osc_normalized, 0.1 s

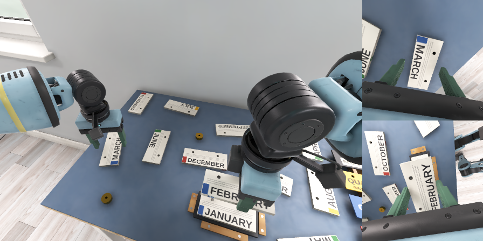R 375 -126 898, 0 -2 -100, -96 29 -1, 56. L 573 226 801, -1 0 -100, -9 100 0, 75. Base. Head 0 44. Camera 218 0 1244, 72 0 -69, 0 -100 0

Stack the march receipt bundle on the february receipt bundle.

[0.000, 0.000, -0.026, 0.000, 0.000, 0.000, 0.11, 0.000, 0.006, -0.019, 0.000, 0.000, 0.000, -0.36, 0.000, 0.000, 0.000, 0.000, 0.000]
